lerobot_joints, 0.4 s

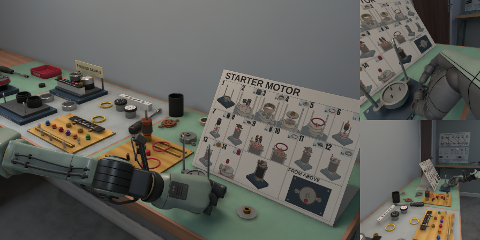R joints 10 16 71 49 -47 -4, 729 60 29, 20 70 -69, 97 -22 6, 9, tips 22 36 129, 24 76 131, 8 53 89, -13 49 80. Torso joints 745. Base. Camera 764 -689 580, -10 90 -42, 99 11 -1
{"j1.pos": 10.2, "j2.pos": 16.3, "j3.pos": 70.8, "j4.pos": 49.0, "j5.pos": -47.1, "j6.pos": -4.1, "grip.pos": 7, "thumb_x.pos": 22.3, "thumb_y.pos": 36.5, "thumb_z.pos": 128.7, "index_x.pos": 23.5, "index_y.pos": 75.8, "index_z.pos": 130.6, "middle_x.pos": 8.4, "middle_y.pos": 52.5, "middle_z.pos": 89.1, "ring_x.pos": -13.4, "ring_y.pos": 48.5, "ring_z.pos": 79.7, "t1.pos": 744.7, "forward.pos": 0.0, "left.pos": 0.0, "turn_left.pos": 0.0}

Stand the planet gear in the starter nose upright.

{"j1.pos": 5.6, "j2.pos": 18.0, "j3.pos": 77.3, "j4.pos": 25.0, "j5.pos": -55.0, "j6.pos": 9.7, "grip.pos": 7, "thumb_x.pos": 22.4, "thumb_y.pos": 37.3, "thumb_z.pos": 128.7, "index_x.pos": 23.4, "index_y.pos": 75.7, "index_z.pos": 130.5, "middle_x.pos": 8.4, "middle_y.pos": 52.6, "middle_z.pos": 89.3, "ring_x.pos": -13.4, "ring_y.pos": 48.5, "ring_z.pos": 79.8, "t1.pos": 744.6, "forward.pos": 0.1, "left.pos": 0.0, "turn_left.pos": 0.0}
